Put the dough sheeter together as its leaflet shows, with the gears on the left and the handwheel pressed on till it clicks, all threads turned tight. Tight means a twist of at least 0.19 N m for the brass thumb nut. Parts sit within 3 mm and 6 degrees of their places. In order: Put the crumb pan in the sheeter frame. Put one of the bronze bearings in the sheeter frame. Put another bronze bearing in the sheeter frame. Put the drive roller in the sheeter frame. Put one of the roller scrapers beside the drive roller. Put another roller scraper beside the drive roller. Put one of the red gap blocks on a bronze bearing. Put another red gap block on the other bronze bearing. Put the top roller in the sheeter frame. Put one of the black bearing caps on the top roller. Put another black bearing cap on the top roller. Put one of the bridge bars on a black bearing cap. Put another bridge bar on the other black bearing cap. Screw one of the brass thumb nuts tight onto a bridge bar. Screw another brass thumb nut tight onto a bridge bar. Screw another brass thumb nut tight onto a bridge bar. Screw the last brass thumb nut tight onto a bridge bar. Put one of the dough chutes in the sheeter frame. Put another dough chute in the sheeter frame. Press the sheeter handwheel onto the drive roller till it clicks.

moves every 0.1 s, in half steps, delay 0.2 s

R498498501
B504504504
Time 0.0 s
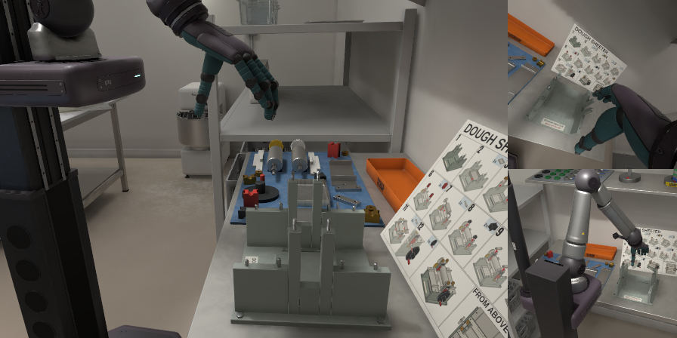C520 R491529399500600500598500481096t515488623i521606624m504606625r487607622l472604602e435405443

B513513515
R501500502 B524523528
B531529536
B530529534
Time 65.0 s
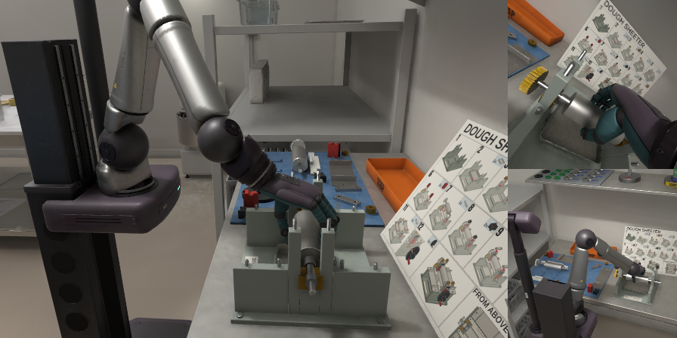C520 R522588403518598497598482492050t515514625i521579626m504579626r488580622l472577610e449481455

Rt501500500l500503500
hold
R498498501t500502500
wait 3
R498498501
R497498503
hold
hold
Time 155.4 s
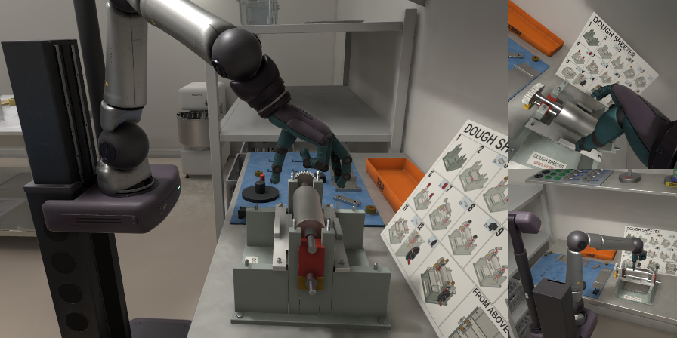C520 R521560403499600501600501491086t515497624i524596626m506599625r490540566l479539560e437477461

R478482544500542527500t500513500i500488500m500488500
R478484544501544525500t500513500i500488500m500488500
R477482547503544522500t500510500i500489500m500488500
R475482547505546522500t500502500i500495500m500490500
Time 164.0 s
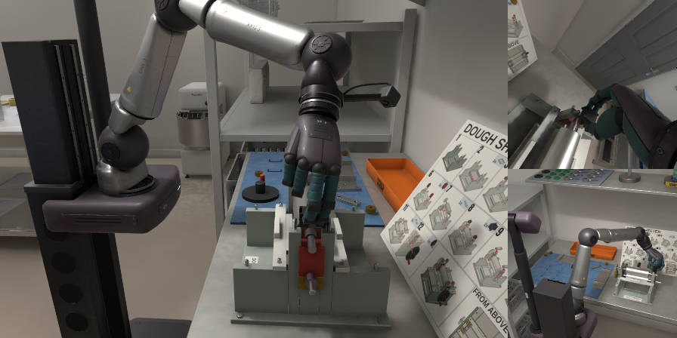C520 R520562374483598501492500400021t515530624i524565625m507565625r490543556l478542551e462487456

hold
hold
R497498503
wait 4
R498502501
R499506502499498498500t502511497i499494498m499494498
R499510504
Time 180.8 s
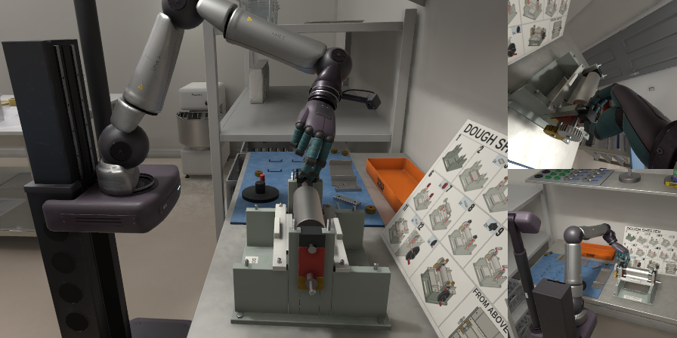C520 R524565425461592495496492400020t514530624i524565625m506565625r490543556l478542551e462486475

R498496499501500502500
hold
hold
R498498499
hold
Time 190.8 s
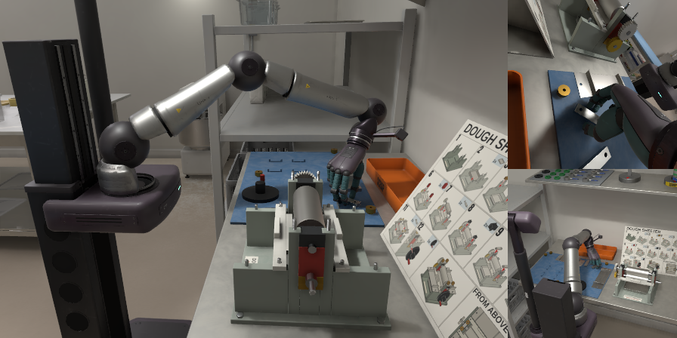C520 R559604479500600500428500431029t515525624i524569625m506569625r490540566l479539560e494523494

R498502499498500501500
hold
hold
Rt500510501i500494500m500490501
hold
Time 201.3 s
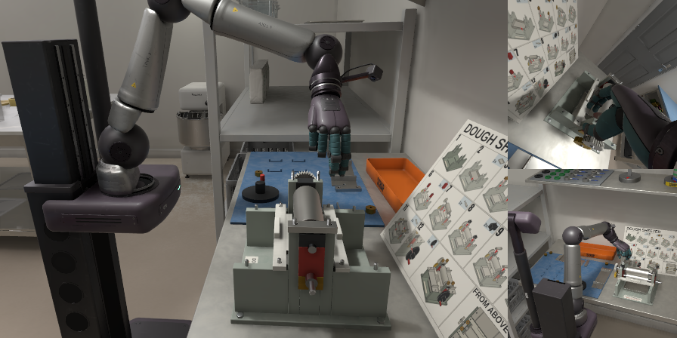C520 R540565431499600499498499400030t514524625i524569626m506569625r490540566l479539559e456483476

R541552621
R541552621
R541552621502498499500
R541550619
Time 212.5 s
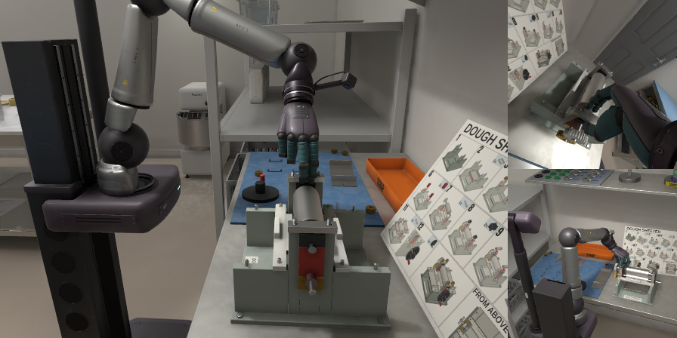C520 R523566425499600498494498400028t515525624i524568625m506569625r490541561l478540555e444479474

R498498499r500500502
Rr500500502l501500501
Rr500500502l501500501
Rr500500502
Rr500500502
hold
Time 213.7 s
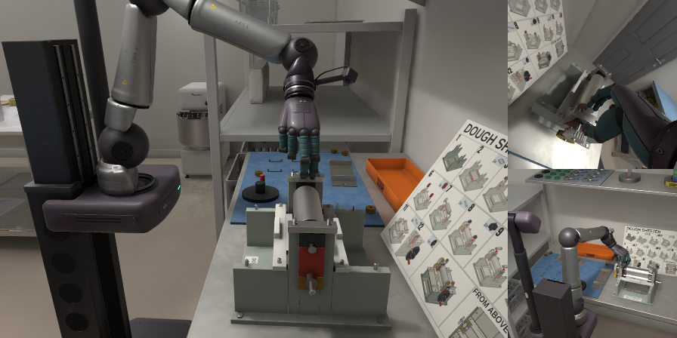C520 R525561426499600498494497400036t515522624i524572625m506572625r490541566l479539559e443478474

R562490552502490499500
R570526558502488499500
R576554563502488499500
R576576565502488499500
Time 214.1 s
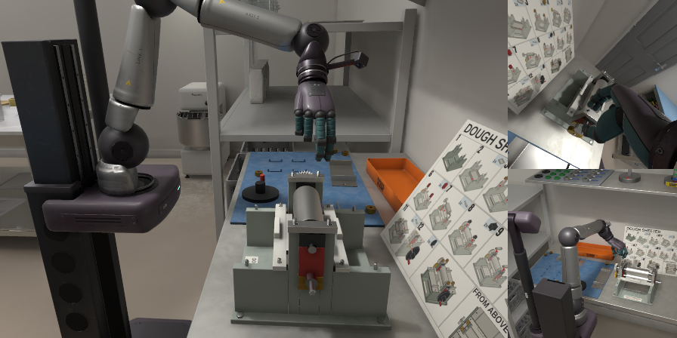C520 R533557433499600498499498400036t515521624i524572625m506573625r490541566l479539559e446479475

R576584565501488498500
R576586565501488498500e577544520
R576584565501488498500
R575582561502488499500
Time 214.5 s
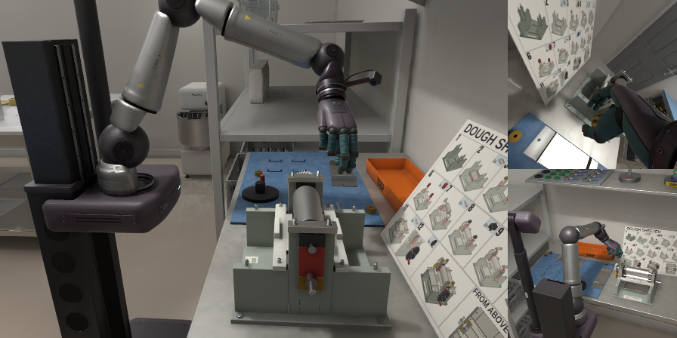C520 R548571445499600499507499400036t515521624i524572625m506573625r490541566l479539559e462486480

R572580557502488499500
R564572553502488499500
R556566548501490498500
R546558540501492498500
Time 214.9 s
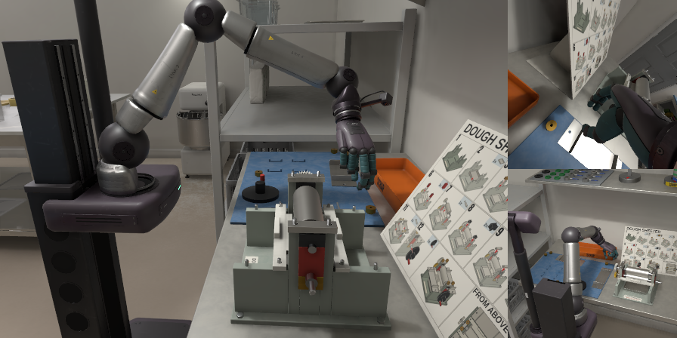C520 R561585455499600499513499401036t515521624i524572625m506573625r490541566l479539559e474495484

R537552531501494498500
R525542520
R514532510
R506520505500498500500
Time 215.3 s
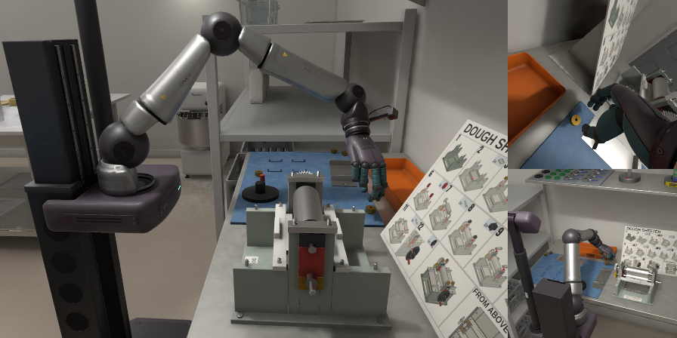C520 R568594461500600500517500401036t515521624i524572625m506573625r490541566l479539559e481502487

R501510502
hold
hold
hold
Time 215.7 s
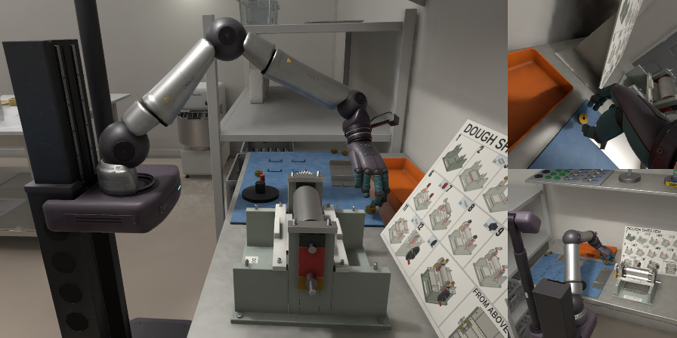C520 R569597462500600500518500402036t515521624i524572625m506573625r490541566l479539559e482504487

R498508501
R499518502
R499528502
R498530501
R499528498
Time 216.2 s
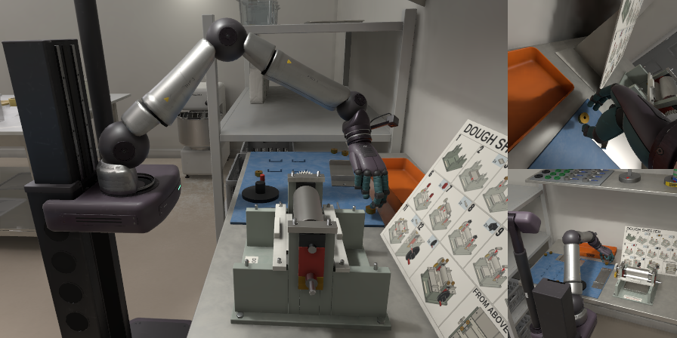C520 R569599462500600500518500402036t515521624i524572625m506573625r490541566l479539559e483505488

R499522498
R499514498
hold
R498500499
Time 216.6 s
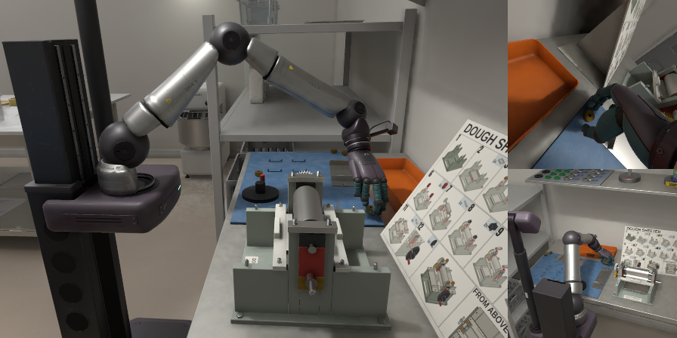C520 R569603463500600500518500402036t515521624i524572625m506573625r490541566l479539559e484507488

hold
hold
Rt500512500i500489500m500488500
hold
Rt500508500m500492500
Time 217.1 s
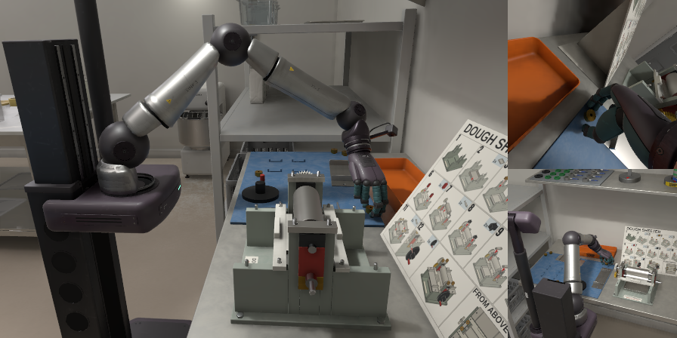C520 R569604463500600500518500402031t515524624i524570625m506570626r490541566l479539559e485507489

Rt501503499i500499499m500499499r500500499
Rt501508498i499497499m500497498r500500497l500500498
Rt502514496i499495498m500495497
Rt501512496r500500497l501500497
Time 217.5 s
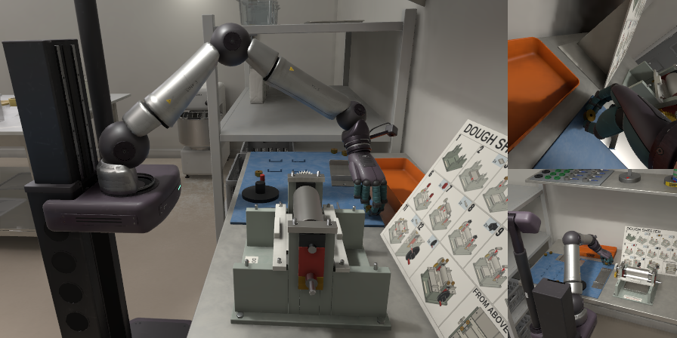C520 R569604463500600500518500402019t515530624i524564625m506563625r490541565l479539559e485507489

R498496499t501513496i499492498m500494498r500500497
R497488497502498499500l501500498
R493474492502496499500r500500497l500500498
R487460479504486501500l500500498
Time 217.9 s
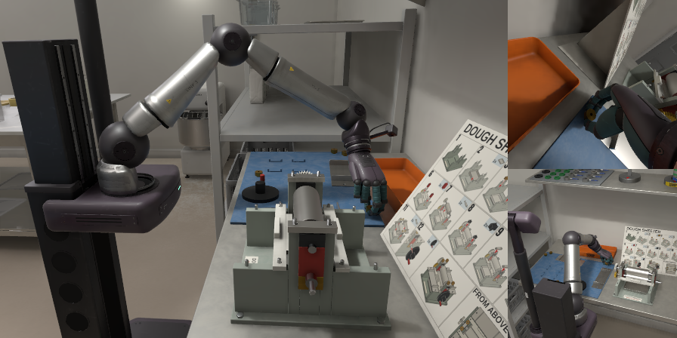C520 R569604463500600500518500402017t515532624i524564625m507563625r490540562l479539556e485507489

R476448463507474502500r499500497l500500498
R467442447509464503500
R460440439511456503500r500501498l500501498
R459440435512454505500
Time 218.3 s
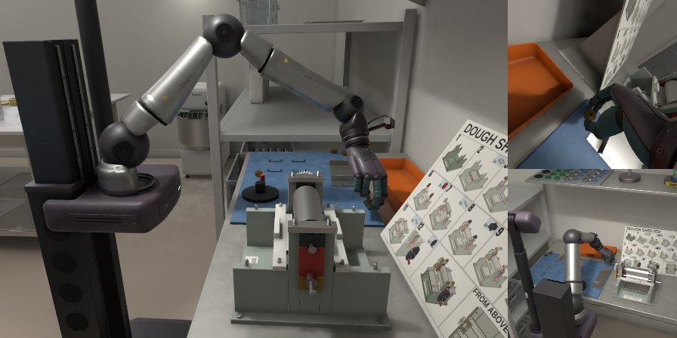C520 R567598459499600502527503404017t515532624i524564625m507563625r490540559l479540553e481502486

R459440433510452505500
R458440431510450505500r499501499l500501499
R458440431507450504500
R456440432507450504500
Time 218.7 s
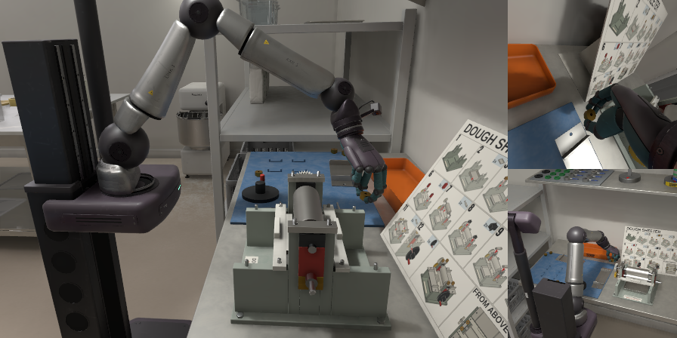C520 R559587447494599508554510417017t515532624i524564625m507563625r490541557l479541552e467489472

R456440432506450505500r500502499
R456440432504450505500
R456442432503450503500
R457442434503448503500
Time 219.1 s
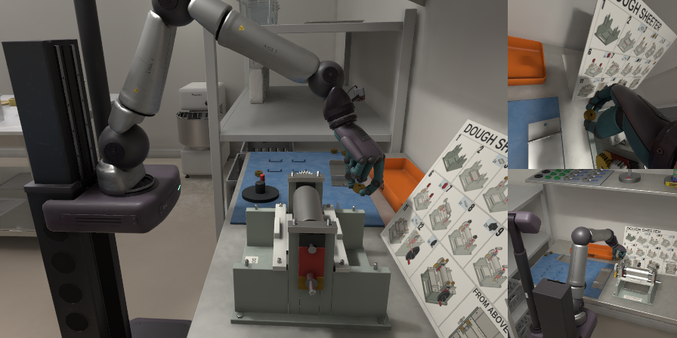C520 R552577436489599510575515436017t515532624i524564625m507563625r490543556l478541551e456483461

R456440432503448503500
R456440432501448502500
R456444432501450502500
R457454434500448500500
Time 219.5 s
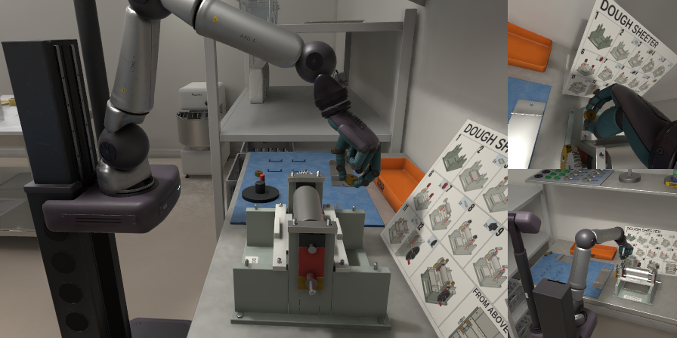C520 R545567425484599507590517461017t515532624i524564625m507563625r490543556l478541551e447481454

R457464434500448500500
R455470434499448498500
R455474434501450498500
R455476434501450496500e477508453
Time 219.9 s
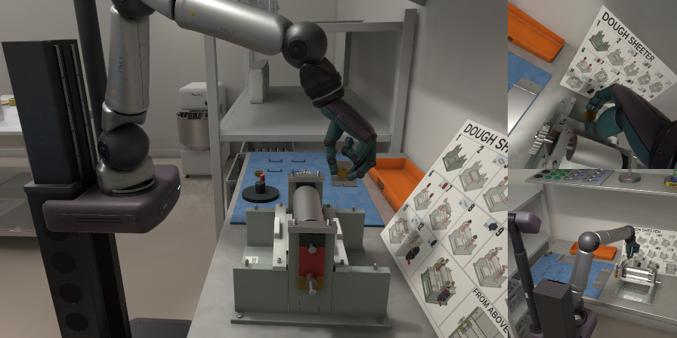C520 R538561414483599502598517489017t515532624i524564625m507563625r490543556l478541551e442480448

R455478434501450496500
R454476432501448496500
R455476434502448493500
R455476434502450493500
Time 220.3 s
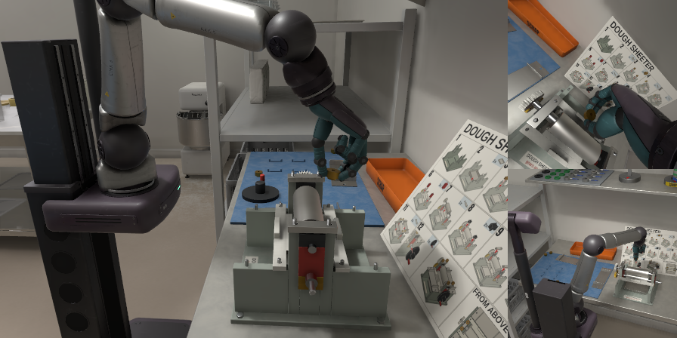C520 R531557402485599497597515517017t515532624i524564625m507563625r490543556l478541551e438482440

R453476435504450493500
R452476433504450493500
R453478435506450492500
R455484434506450492500
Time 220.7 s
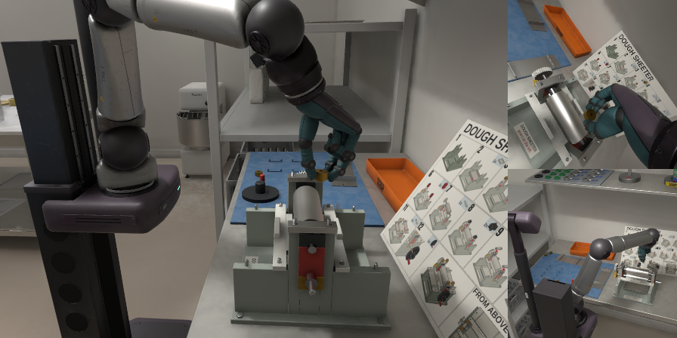C520 R523553391491599496589510545017t515532624i524564625m507563625r490543556l478541551e436485431

R455496434508452491500
R458514438508456491500
R463532448508462491500
R472538463506472494500
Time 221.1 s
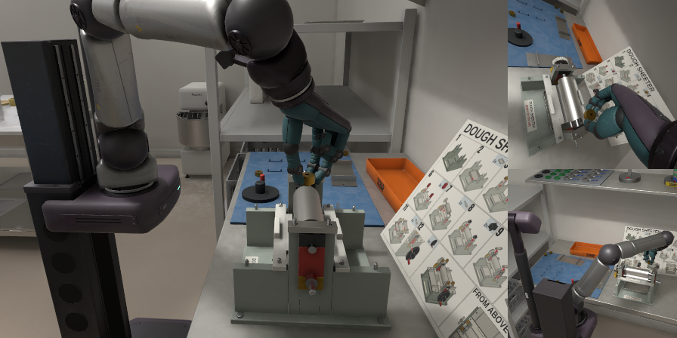C520 R516552380497600498573504568017t515532624i524564625m507563625r490543556l478541551e436492420

R481536479503482497500
R488526489502490499500
R495516497
hold
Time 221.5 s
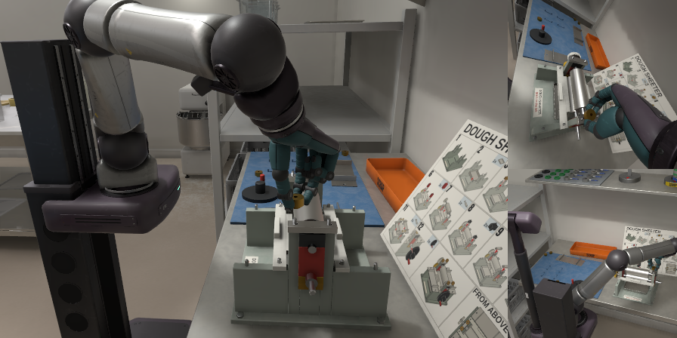C520 R513558375500600500563500577017t515532624i524564625m507563625r490543556l478541551e437497413

hold
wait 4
R497498505
hold
hold
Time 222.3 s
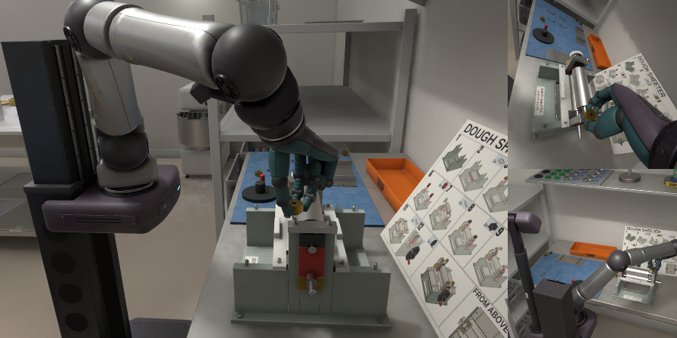C520 R513559375500600500563500578017t515532624i524564625m507563625r490543556l478541551e437497413

hold
R499498502
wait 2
R499500502
R498504501
R498508499
R498510499
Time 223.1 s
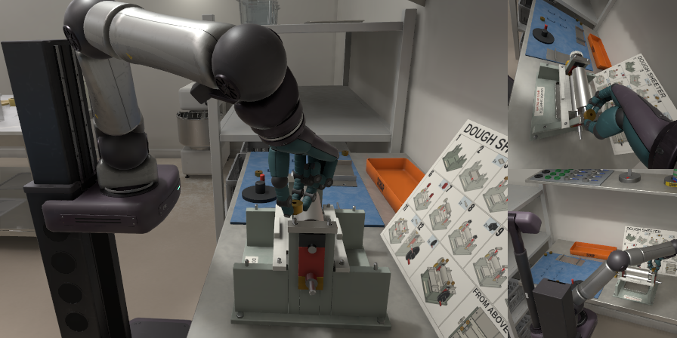C520 R513560375500600500563500578017t515532624i524564625m507563625r490543556l478541551e437497413

R498512501
R499512502
R497510503
hold
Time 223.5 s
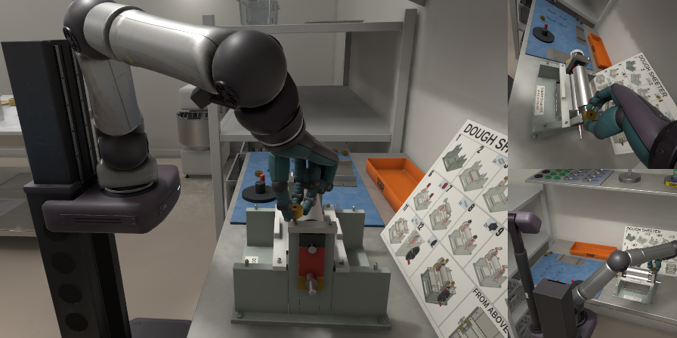C520 R513562375500600500563500578017t515532624i524564625m507563625r490543556l478541551e437497412

R496502501
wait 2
Rt500506499i499496499m500497499
Rt501500500i500499500m500499500
Rt500498500i500502500m500502500
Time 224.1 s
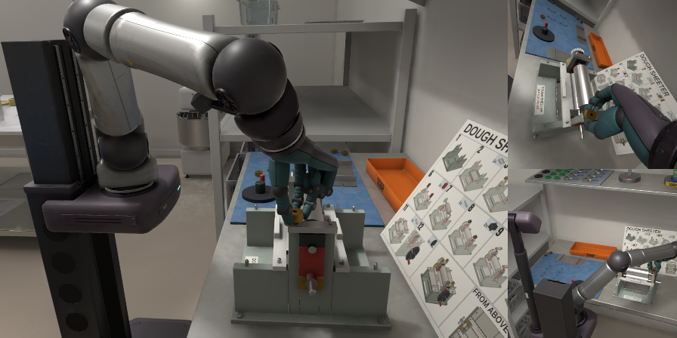C520 R513563375500600500563500578019t515530624i524564626m507564625r490543556l478541551e437498412

Rt500496500i500504500m500504500
Rt500494500i500506500m500506500r500499502l500499501
R499498502m500506500r500496503l501497503
Ri500502500m500503500r500499505l501498505
Rr500499503
R501496504m500499500r500501505l500500502
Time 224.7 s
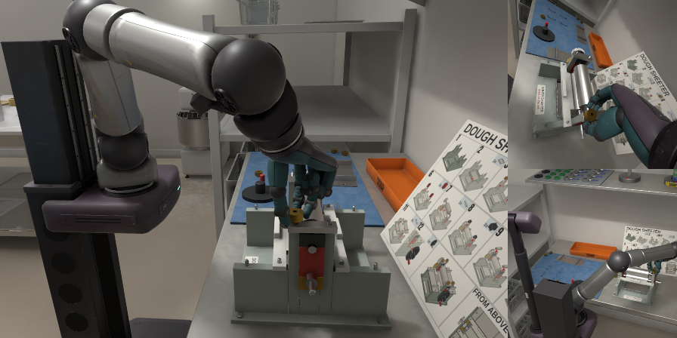C520 R513563375499600500563500578031t515525624i524570626m507570625r490541558l479539553e437498412

R505494509499498498500l500500502
R504492520
R496494535r500500502l501500502
R495496545
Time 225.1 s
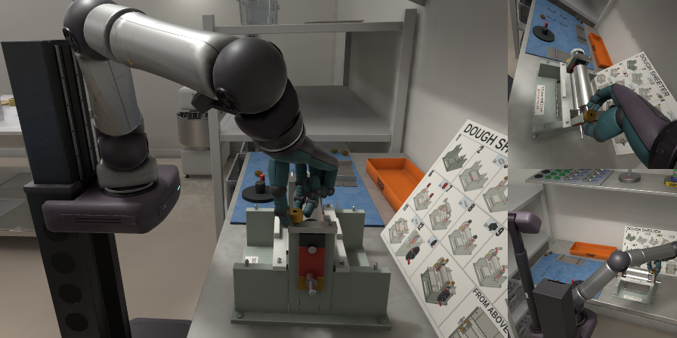C520 R513562376500600500562500578031t515524624i524570625m507570625r490541564l478539557e437497412

R505496551l500500502
R525498540t501504500r500499501
R540498521
R545500497t498507499
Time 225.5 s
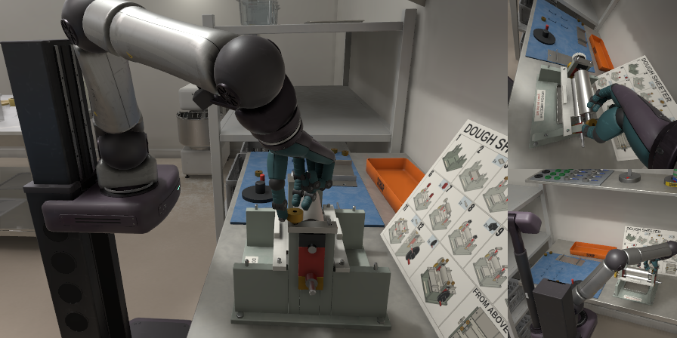C520 R513562381500600500562500578035t515520625i524570625m507570625r490541565l479539559e435494416

R540500475t495506499
R523500459t491503500
R499502454t492498500
R475500466t494495501
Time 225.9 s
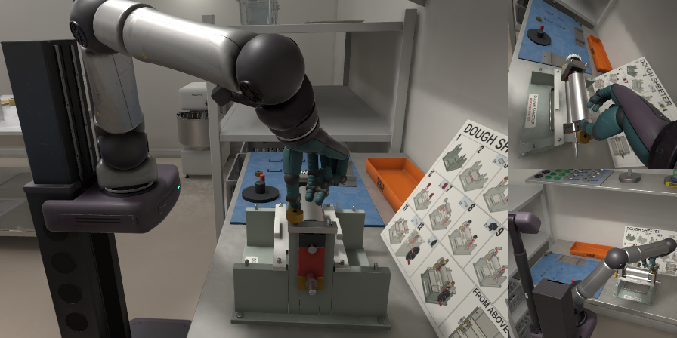C520 R520562382500600500562500578025t519530623i524570625m507570625r490540566l478539560e440497413

R458500486t497495500
R454498508t500495501
R461498529t503496501
R477498541t507497501
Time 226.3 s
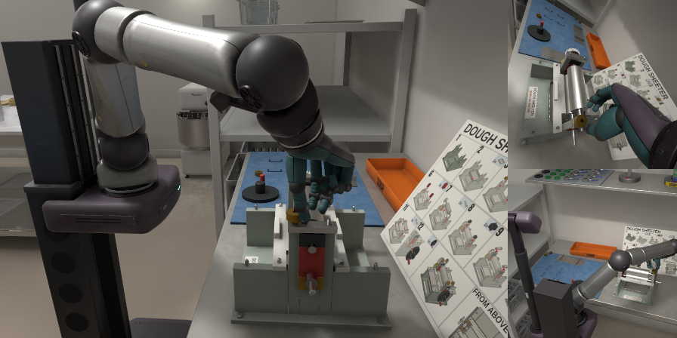C520 R517562377500600500562500578029t508526624i524570625m507570625r490540566l478539560e438498412

R498498547t509502500
R522498539500500500500t508506500
R540498521t505509499
R546498499t501510499
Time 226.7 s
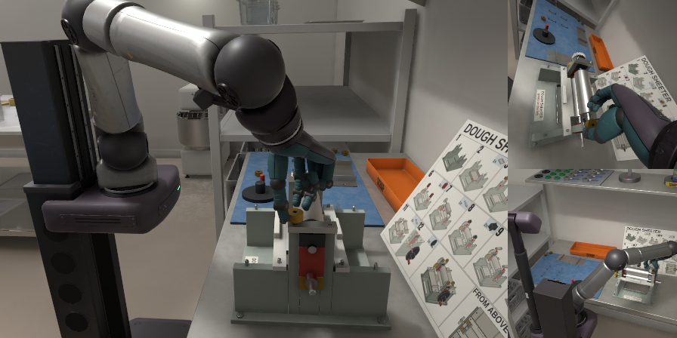C520 R513562382500600500562500578039t515516625i524570625m507570625r490540566l478539560e435494416

R541500477t497509498
R524500463t492505499
R501502456t490499500
R477502465t492495501
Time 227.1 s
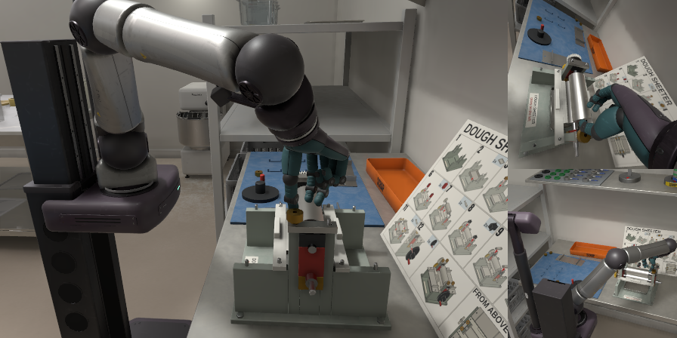C520 R519562383500600500562500578027t524528624i524570625m507570625r490540566l478539560e439496415

R459502481t494492502
R454500506t498490502
R458500526t502489502
R475500541t506493501
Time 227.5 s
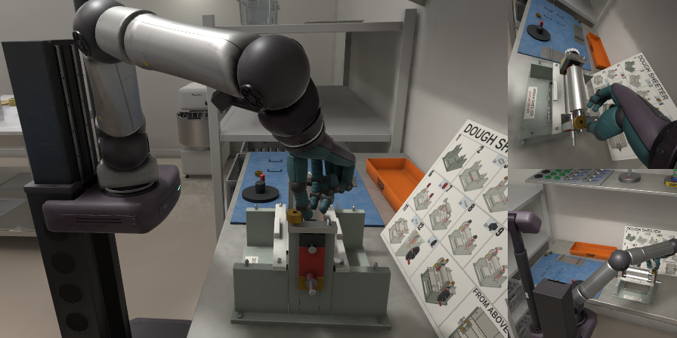C520 R517562377500600500562500578025t509530623i524570625m507570625r490540566l478539560e438498413

R498498547t509499501
R522498539t508504500
R540498521t505507500
R543498497t501508499
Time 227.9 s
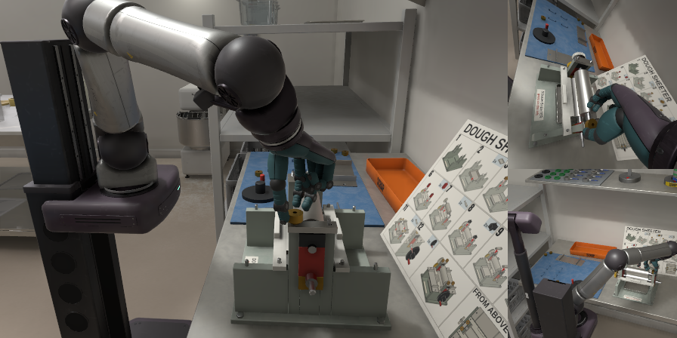C520 R514562382500600500562500578039t515516625i524570625m507570625r490540566l478539560e436494416

R539498476t497510499
R524500463t492509499
R505500455t487503500
R481502464t488496501
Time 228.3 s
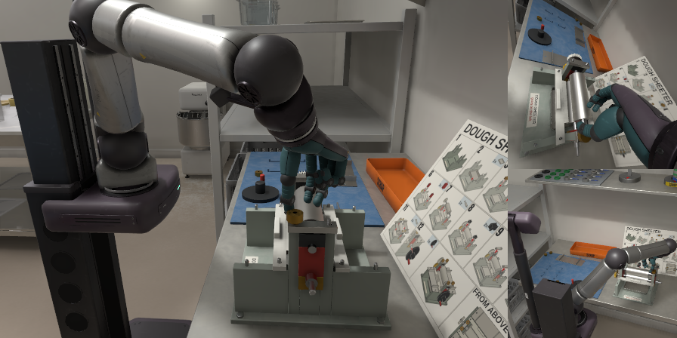C520 R520562382500600500562500578027t526528623i524570625m507570625r490540566l478539560e440497414

R461502481t490492501
R451502504t495489502
R456500526t500489502
R474500539t504490502
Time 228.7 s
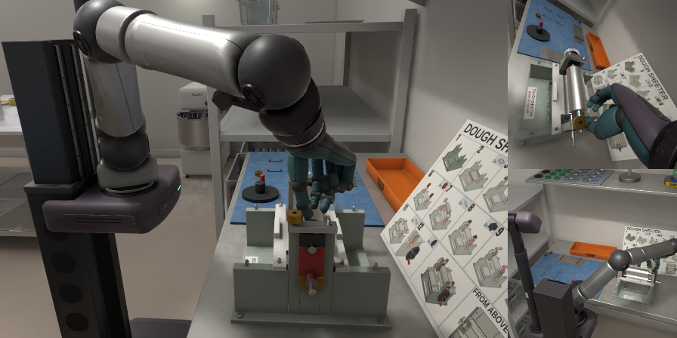C520 R519562377500600500562500578022t511533622i524570625m507570625r490540566l478539560e440498412

R497498545t509497501
R520498538t510503501
R538500522t508508500
R544500499t504512499
